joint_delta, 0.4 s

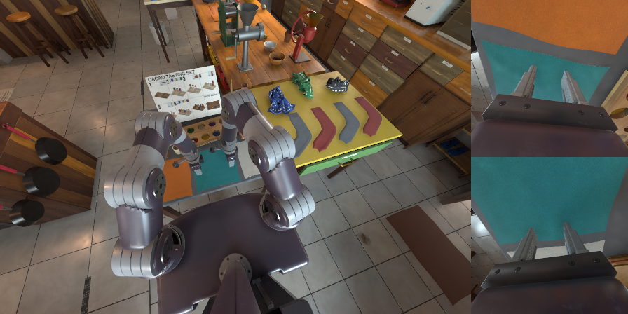R joints -11 49 28 91 0 11 101, 429 -117 32, 1 0 -100, 100 1 1, 53. L joints -18 50 29 86 0 15 -72, 431 70 32, 0 0 -100, 100 0 0, 51. Torso joints 827. Base. Camera 6 -20 845, 47 -14 -87, -30 -96 0

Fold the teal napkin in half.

R500524504484490490511500 L498523503484500489502500 B500500500
